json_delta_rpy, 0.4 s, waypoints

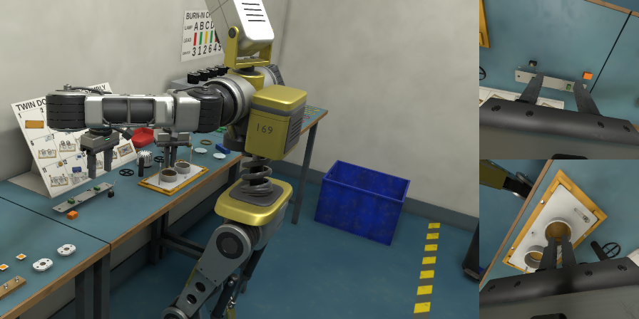R 312 -87 71, 1 0 -100, 64 76 1, 10. L 380 186 122, 1 0 -100, 2 100 0, 54. Base. Camera -421 1150 713, 33 -86 -38, -90 -41 13

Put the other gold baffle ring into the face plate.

{"right": {"position": {"x": 7.2, "y": -40.0, "z": 76.8}, "rotation": {"roll": 0.0, "pitch": 0.0, "yaw": 0.1}, "grip": 0.04}, "left": {"position": {"x": 0.3, "y": 0.3, "z": -0.2}}, "base": {"forward": 0.0, "left": 0.1, "turn_left": 0.0}}
